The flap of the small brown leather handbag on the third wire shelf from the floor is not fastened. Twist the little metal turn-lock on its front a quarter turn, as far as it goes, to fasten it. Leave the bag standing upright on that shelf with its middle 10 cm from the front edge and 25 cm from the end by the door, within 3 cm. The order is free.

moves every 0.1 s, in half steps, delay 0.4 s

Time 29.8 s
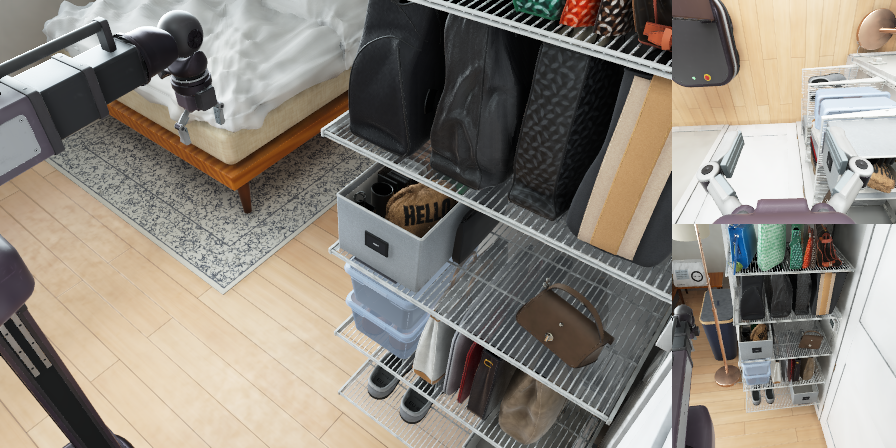C544 R429651474500600500566500575070e415603453

hold
R512500488501494494500
R532498473503486484500
R558496449504476471500
R581490427503466460500
R596482414497462453500
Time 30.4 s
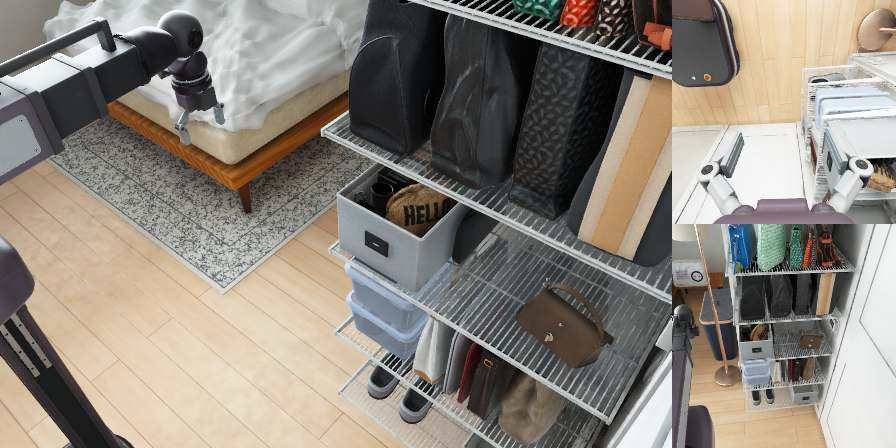C544 R430651474500600500565500576070e415603453

R598476410491464452500
R595472411488466455500
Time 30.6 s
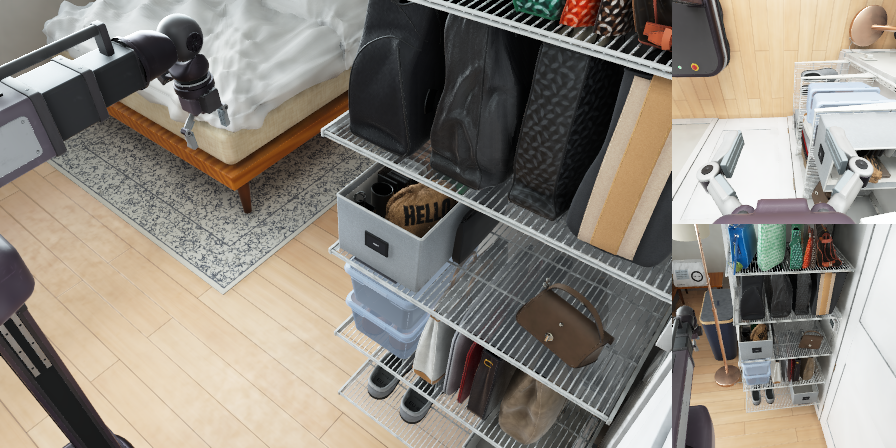C544 R434651470508600502560494580070e416603450

R594468409482468457500
R591464405478470457500
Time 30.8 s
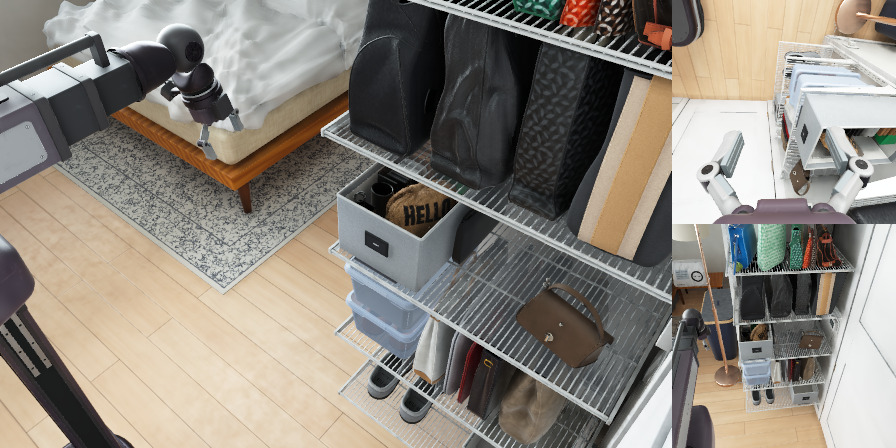C544 R444650461524597505546484587070e417603442

R587462405474472460500
R583460404470476460500
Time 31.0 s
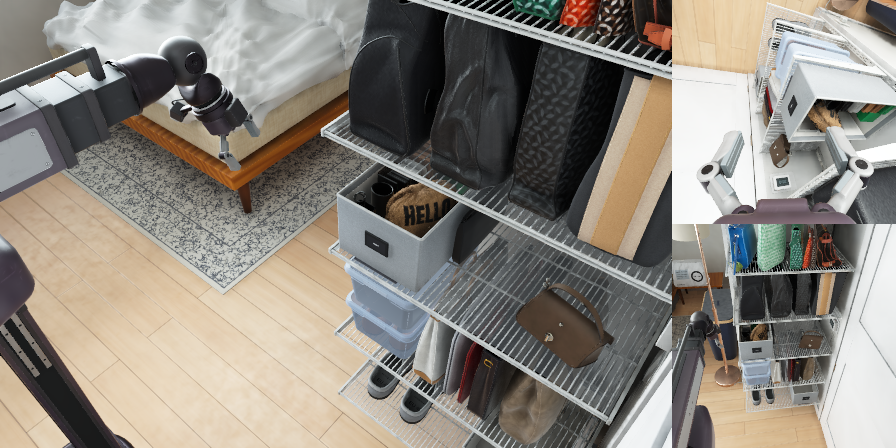C544 R458647449543590506527481594070e419603428

R582456401467476461500
R578454399462476463500
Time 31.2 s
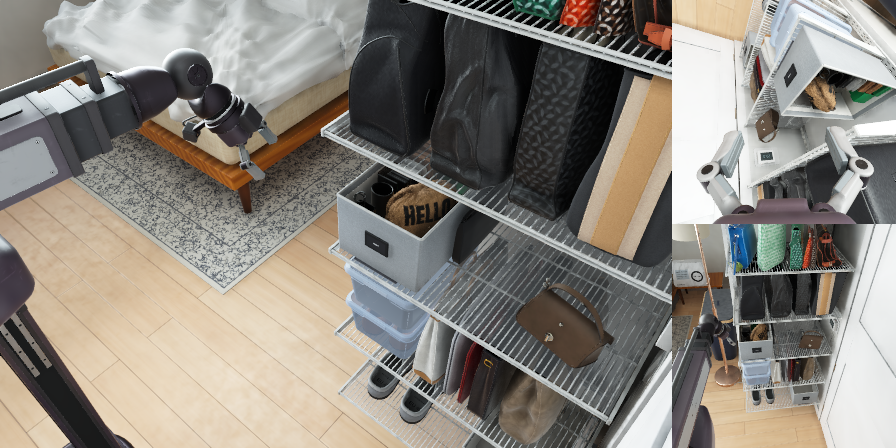C544 R465644441553585505517484597070e421603424

R575450398458478466500
R571450396454480466500
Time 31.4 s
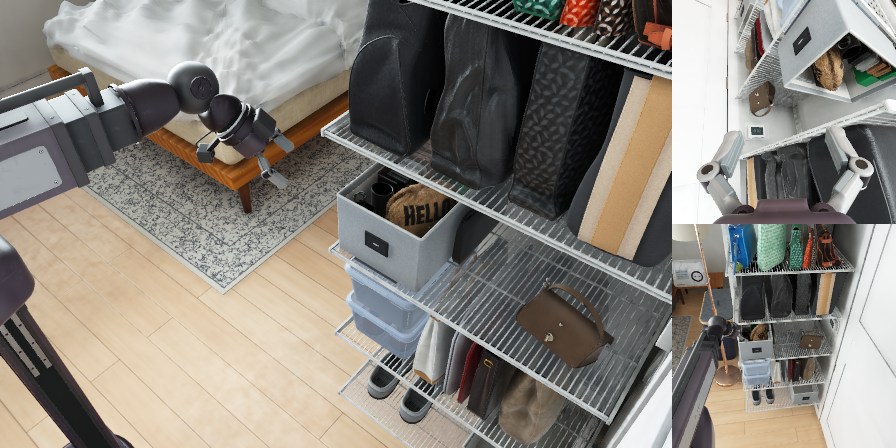C544 R475640431564576503505492600070e423603416

R567448396449480466500
R564448397446482469500
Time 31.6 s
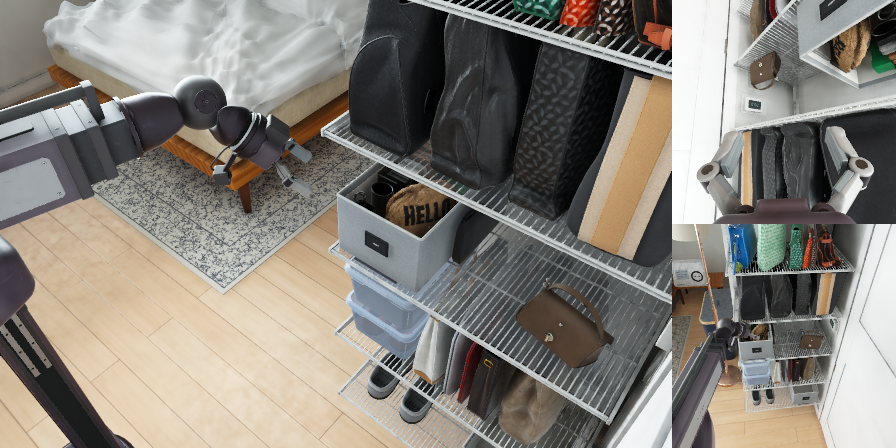C544 R486634417577564500493509599070e428603404

R559448399443482472500
R556448405441482475500
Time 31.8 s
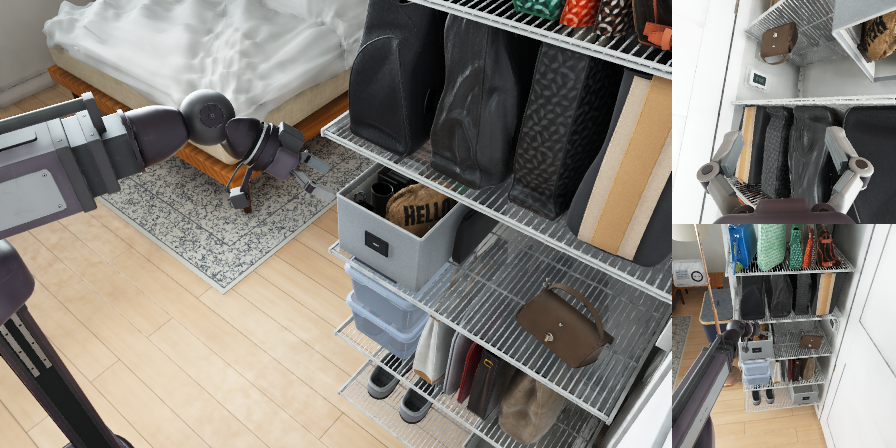C544 R492630409582557498488521597070e429603400

R551450411440484477500
R549454417440486477500
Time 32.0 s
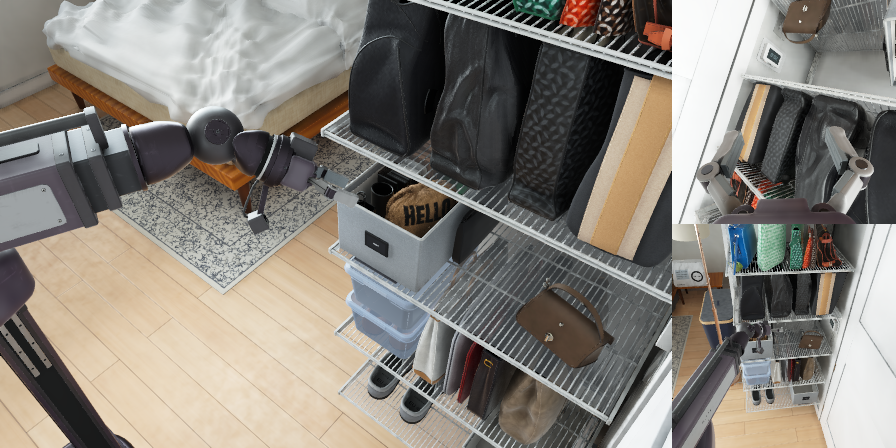C544 R499625398589545494485541590070e432603392

R545458424439486479500
R544462432436486482500
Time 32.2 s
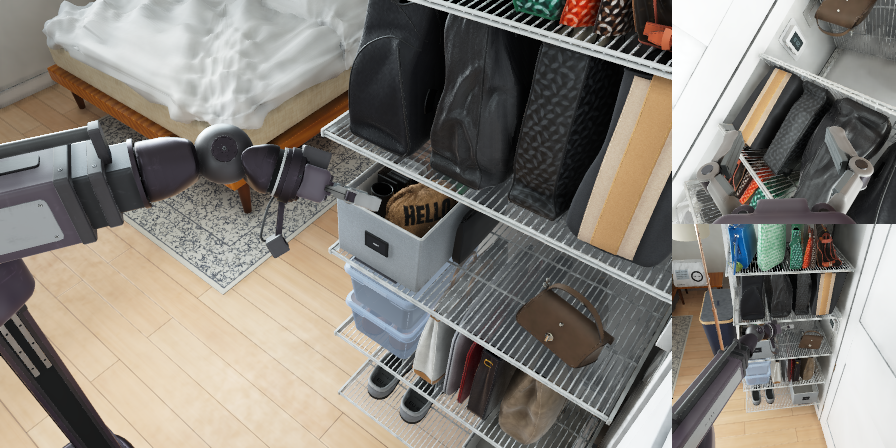C544 R507618384594532492484566574070e438602380

R542464440437486485500
R541468448439486485500
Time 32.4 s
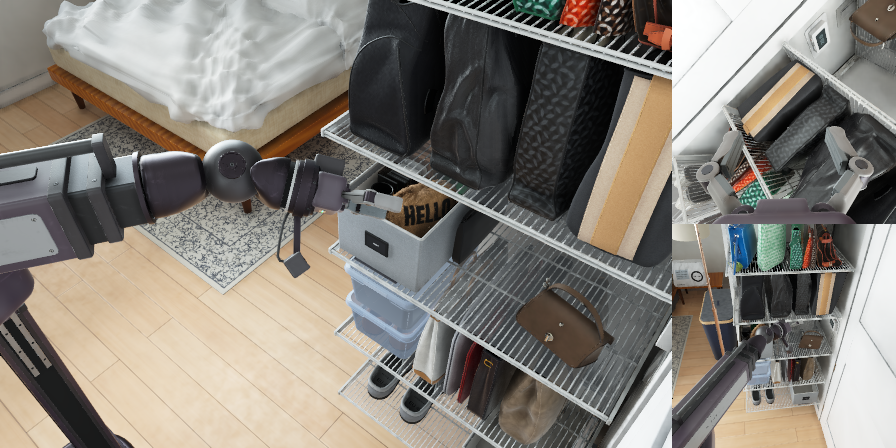C544 R511614377596525492485578561070e439602377

R541472457438486487500
R533480471450488490500
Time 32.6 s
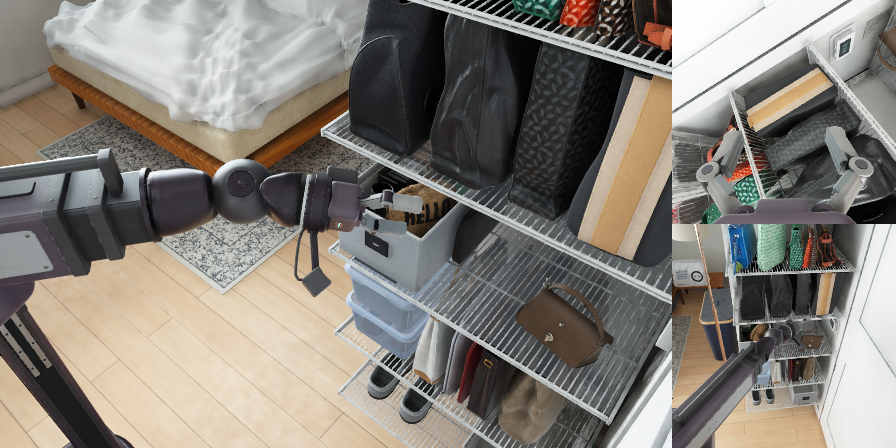C544 R516610370598516492489591540070e443603370

R521488483468492494500
R513492491477494496500
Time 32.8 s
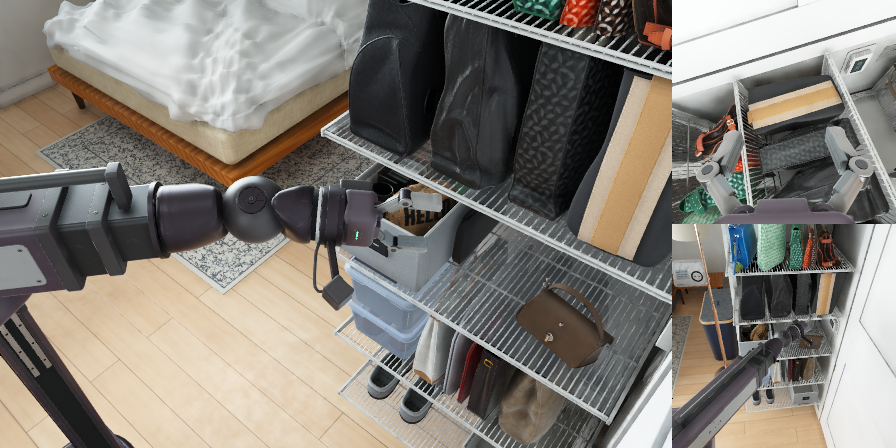C544 R521607363600508495492598516070e447603364

R512494492482494496500
R512496492482494496500
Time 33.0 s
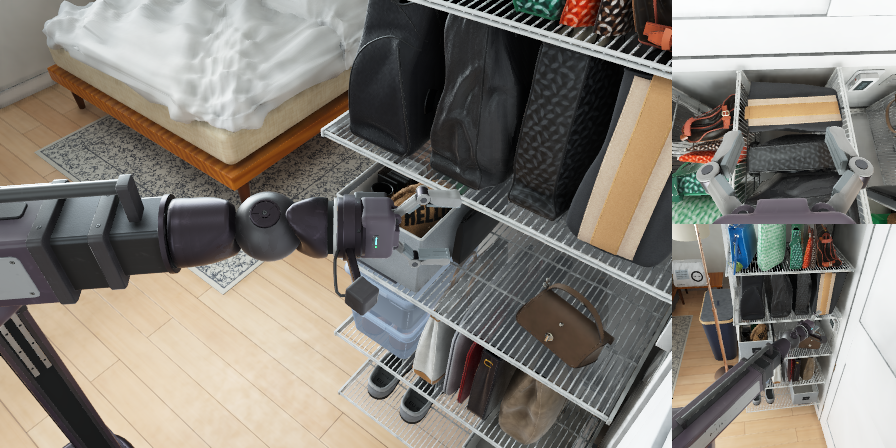C544 R526604359600502500498599489070e452603357

R512496492482496496500
R515496496477494496500
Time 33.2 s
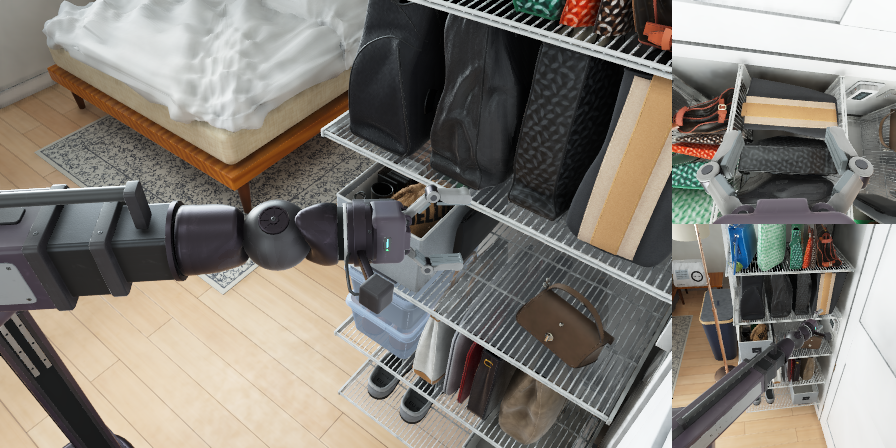C544 R527603358600501502499598482070e453603356

R526494512463486494500
R536494527448478489500
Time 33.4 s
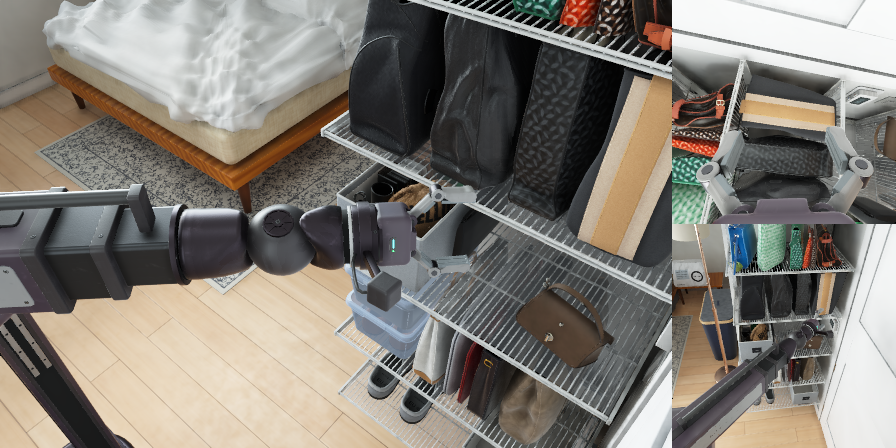C544 R529602357600500504501597475070e455603354

R542496539441476489500
R541500545441474489500
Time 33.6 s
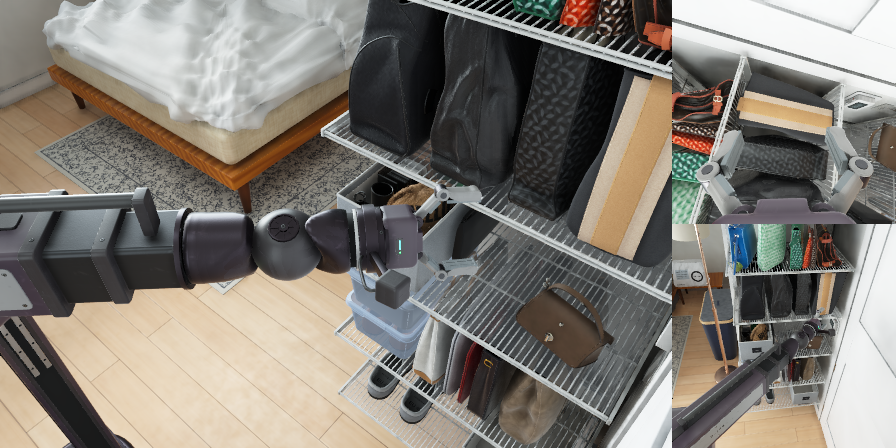C544 R530602357600499506503595468070e456603353

R541504545442474487500
R542508543442474487500
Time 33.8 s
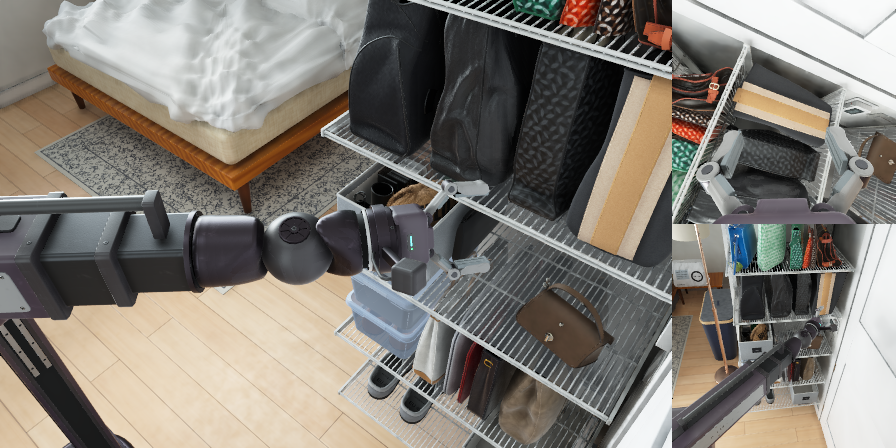C544 R533601359599498513508588453070e459603352

R545512542443472485500
R545516542443472485500
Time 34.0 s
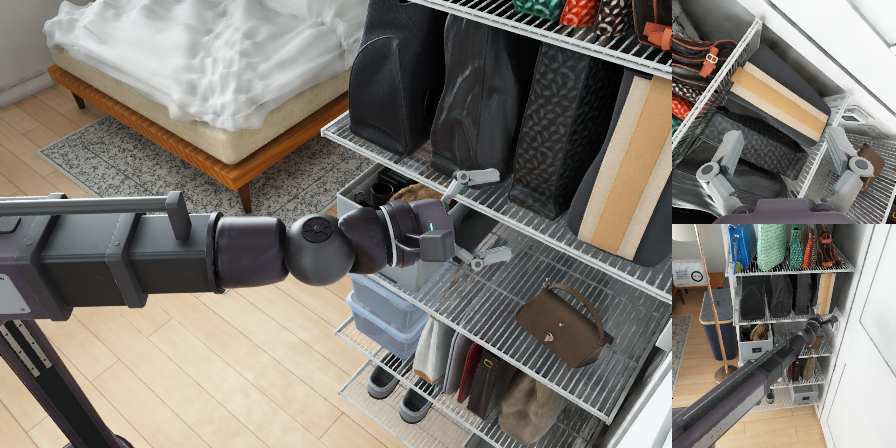C544 R538601363597497523517574435070e464603351

R545520540445470486500
R543522535449472486500
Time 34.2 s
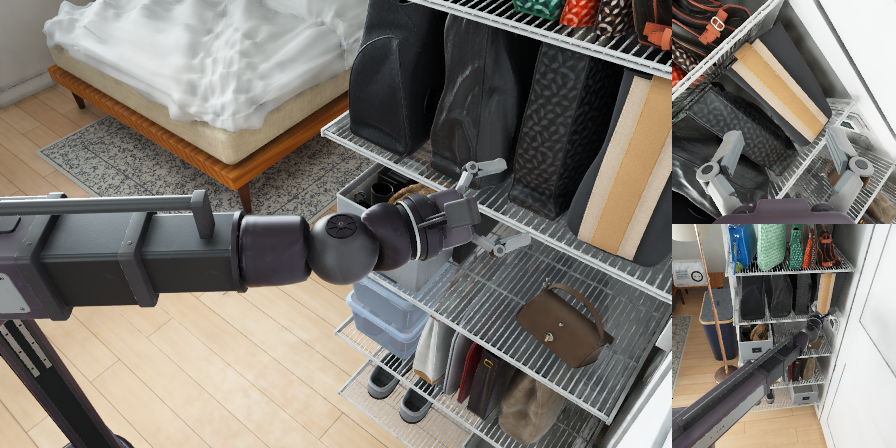C544 R542602368594498533528557423070e470603351

R533518524461478489500
R521512516475486493500
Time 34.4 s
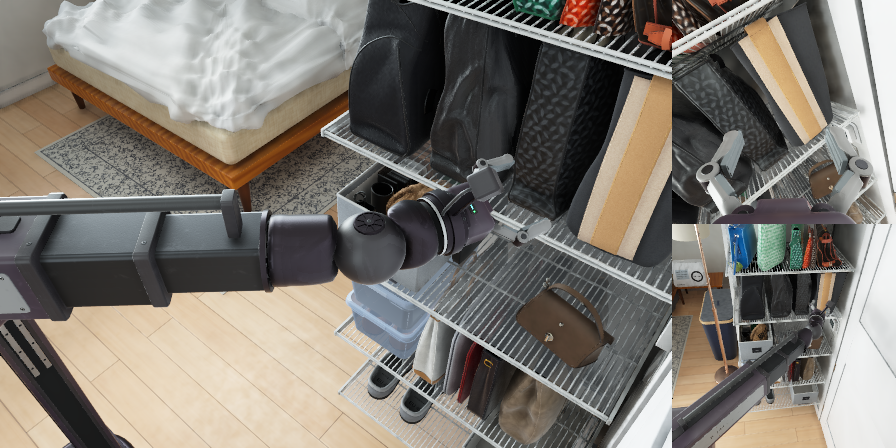C544 R548603373590501543539537416070e477603351

R508504506488492497500
R502500501
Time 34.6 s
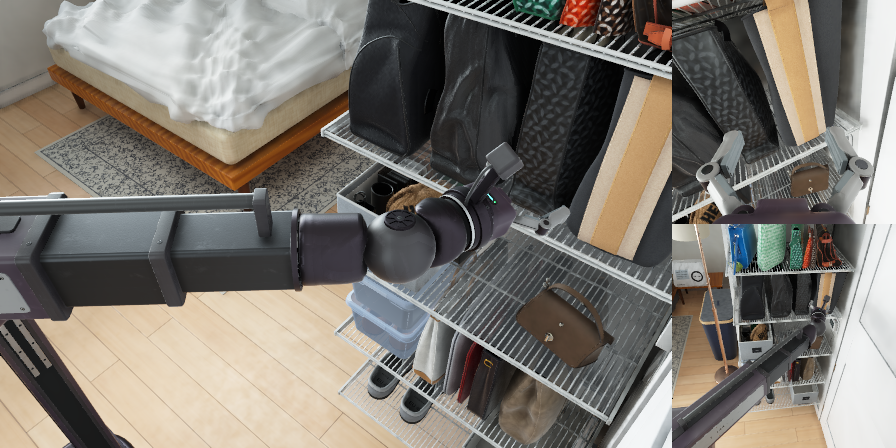C544 R554606379584507554553512416070e488603351

R500500500500500500500
hold
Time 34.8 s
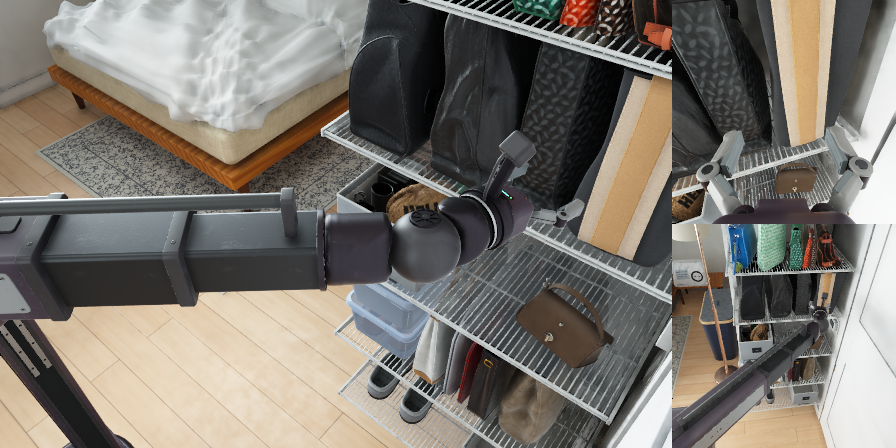C544 R556608381581510557558501418070e492603351

hold
R500502500
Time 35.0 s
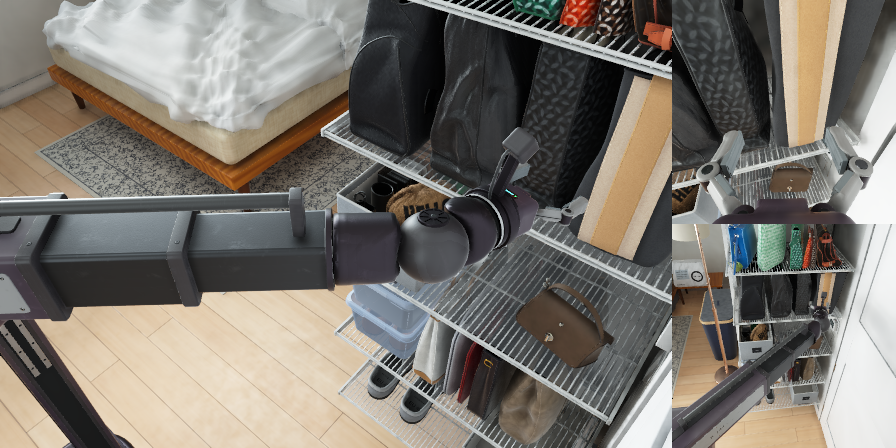C544 R556608381580511559559500419070e492603351

R500510500e500510500
R500518500e500518500
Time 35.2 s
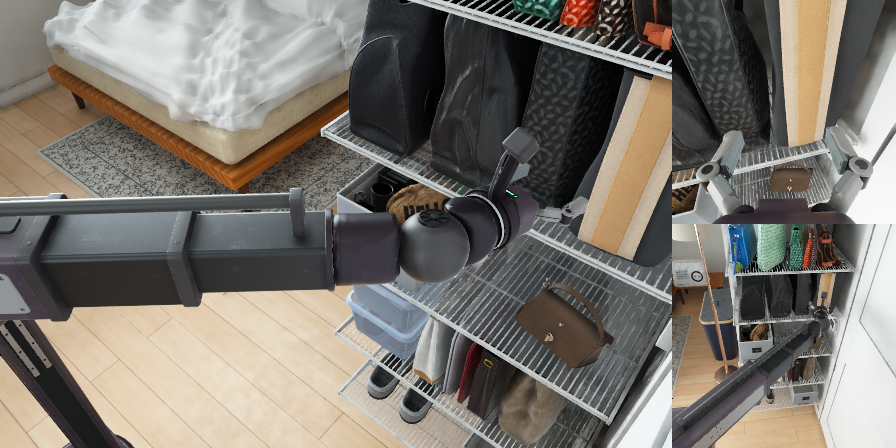C544 R557608381580511558559500419070e492603351

R500524500e500524500
R500528500e500528500
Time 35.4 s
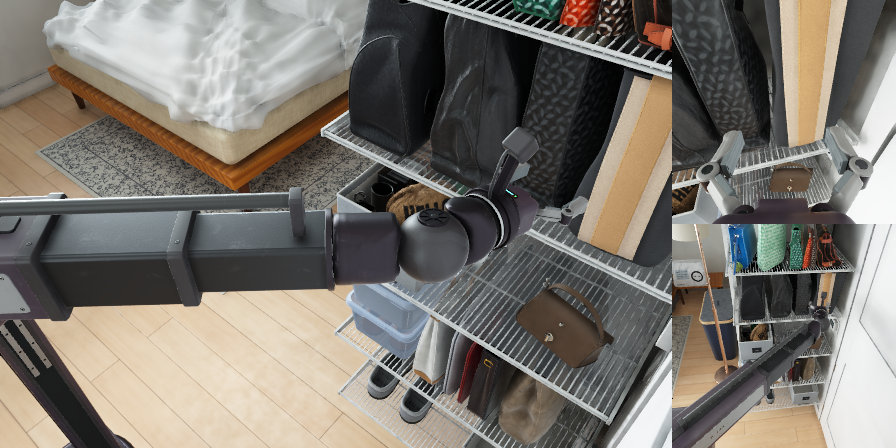C544 R556608381580511558559500419070e492603351

R501534498e500534500
R500542500e500540500
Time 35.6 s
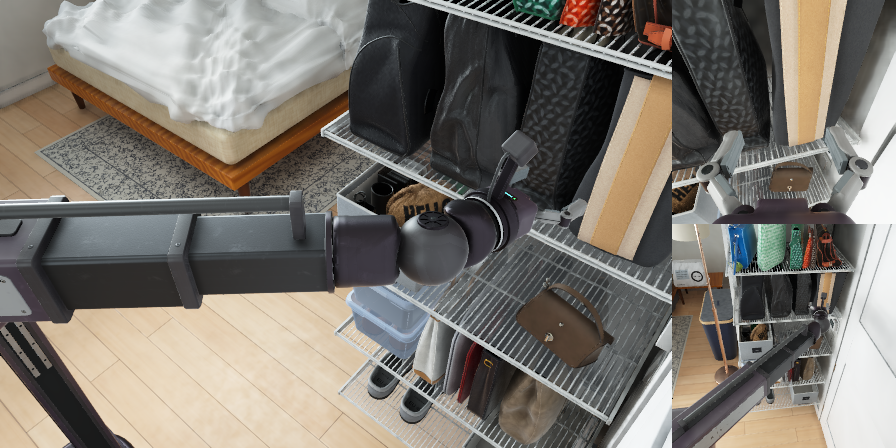C544 R556609381581511558559500419070e492604351

R500548500e500542500
R500552500e500544500
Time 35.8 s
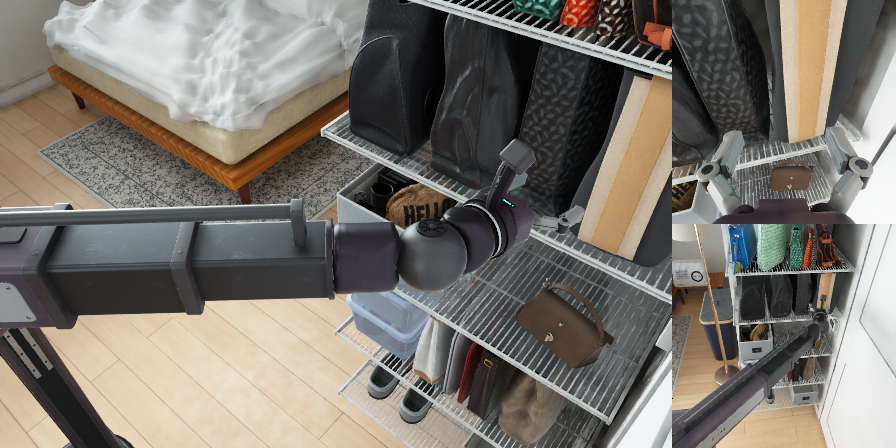C544 R556612381581511558559500419070e492606351

R500554500e500542500
R500552500e500542500
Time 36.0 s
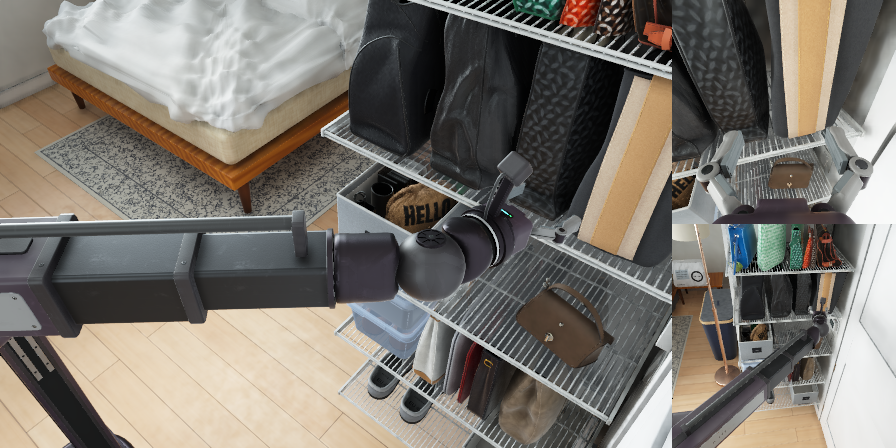C544 R557616381581511558559500419070e492610351

R500550500e500542500
R500550500e500542500
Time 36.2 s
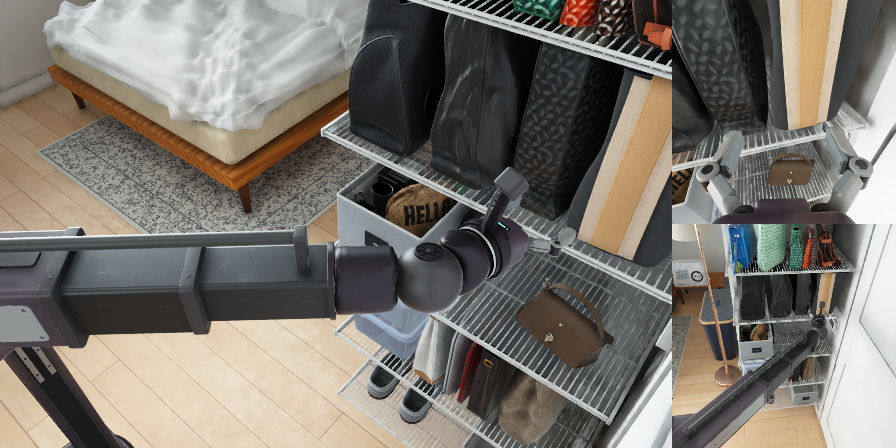C544 R556622381580511558559500419070e492615351

R500548500e500542500
R500550500e500542500
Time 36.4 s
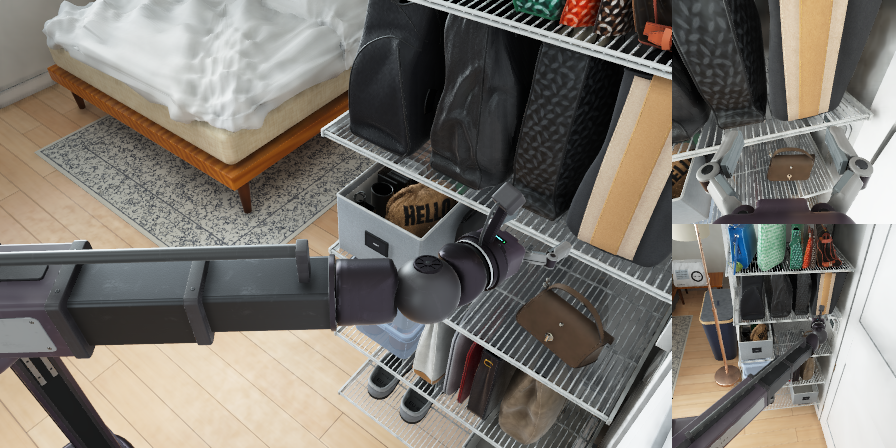C544 R556627381580513558559500419070e492620351

R501550498e500542500
R501550498e500542500
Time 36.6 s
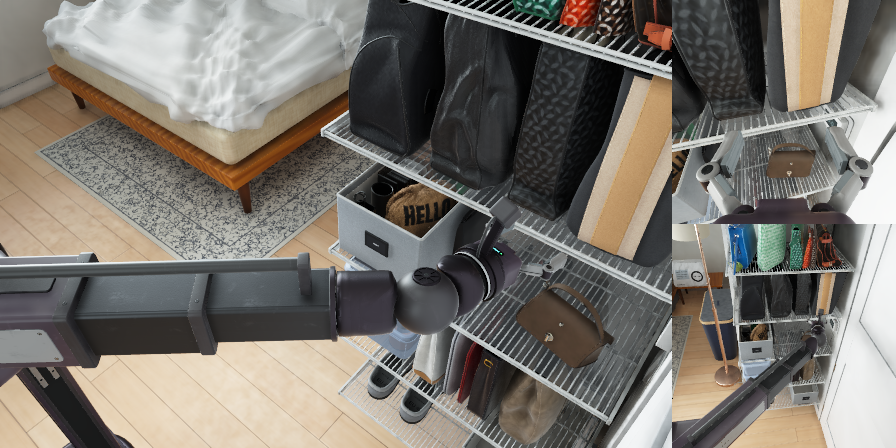C544 R556632381580513558559500419070e492625351

R500550500e500542500
R500550500e500542500
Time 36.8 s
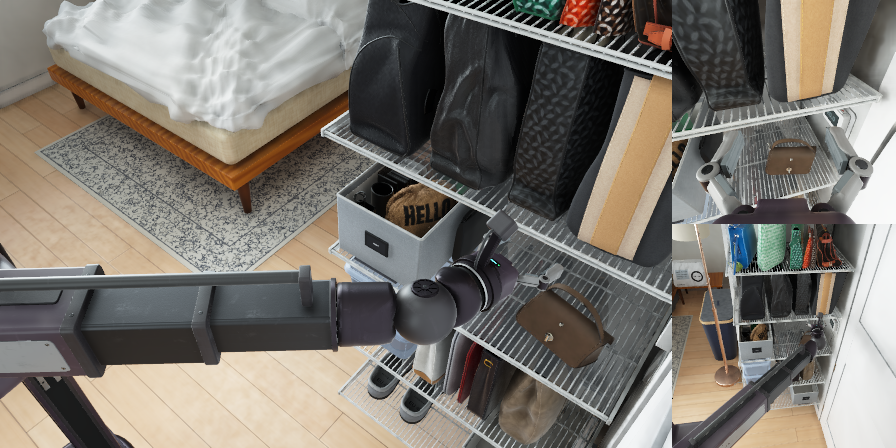C544 R556637381580513558559500419070e492630351

R500546500e500542500
R500548500e500542500
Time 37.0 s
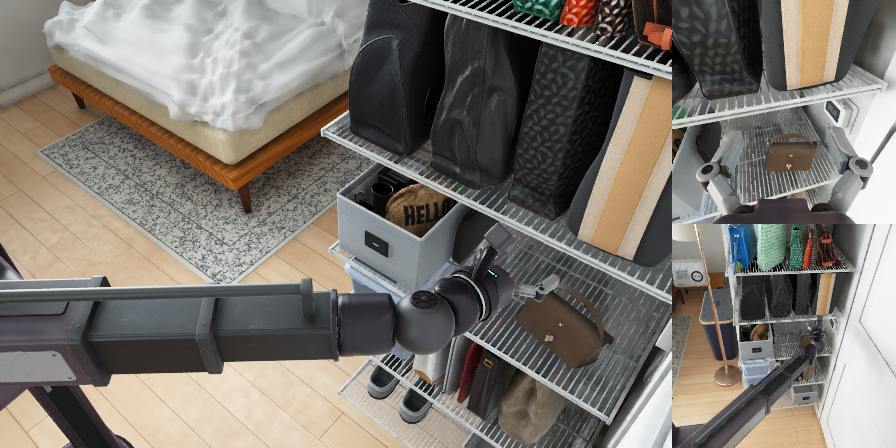C544 R557642381580513558559500419070e492635351

R500550500e500542500
R500550500e500542500
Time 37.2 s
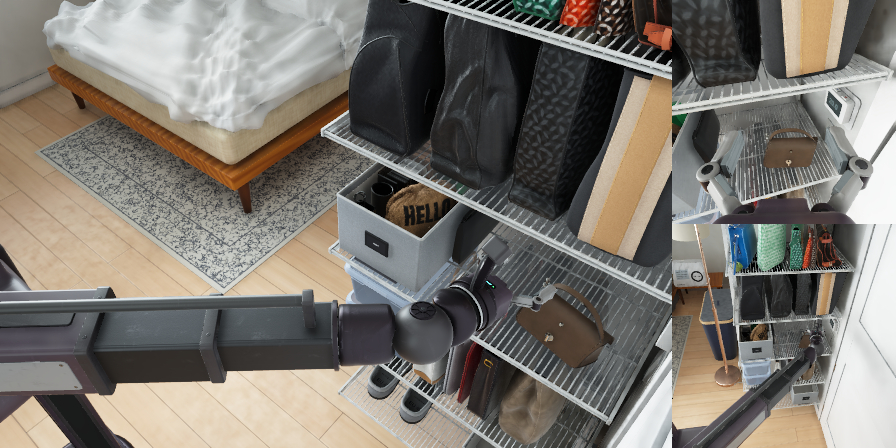C544 R557649381580513558559500419070e492642351

R500550500e500542500
R500548500e500542500
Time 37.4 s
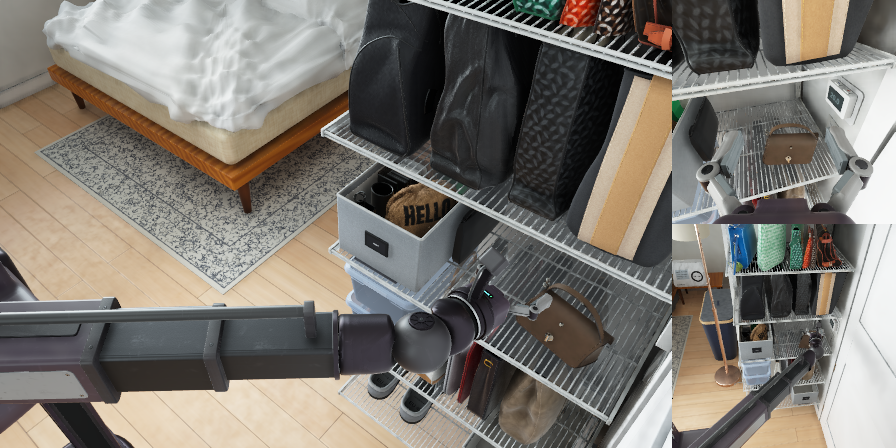C544 R557652381580512558559500419070e492645351

R500548500e500542500
R500548500e500542500
